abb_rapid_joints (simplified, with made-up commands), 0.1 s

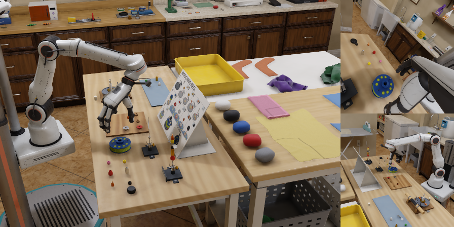R joints 39 14 92 -71 125 92, 339 -376 115, -1 -3 -100, -99 -13 1, 116, tips 21 -2 177, 34 135 178, 9 135 178, -14 57 94, -30 56 84. Torso joints 383. Base. Camera -246 -1810 999, 46 75 -48, 85 -53 -2
MoveAbsJ [38.8,13.6,92.1,-71.5,125.1,91.9], v10, fine, tool0;
g_MoveTo 116.1;
Set_thumb [21.4,-2.2,176.7];
Set_index [33.6,135.2,178.3];
Set_middle [8.6,135.2,178.0];
Set_ring [-14.0,57.1,93.6];
Set_little [-30.5,55.5,84.5];
Set_torso [382.9];
Set_base [0.0,0.0,0.0];

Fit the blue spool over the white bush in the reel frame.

MoveAbsJ [42.1,15.1,92.5,-69.3,120.2,92.5], v300, fine, tool0;
g_MoveTo 115.6;
Set_thumb [21.5,-2.2,176.7];
Set_middle [8.9,135.8,177.9];
Set_ring [-14.0,57.1,93.4];
Set_little [-30.0,55.3,85.2];
Set_base [0.0,0.1,0.0];
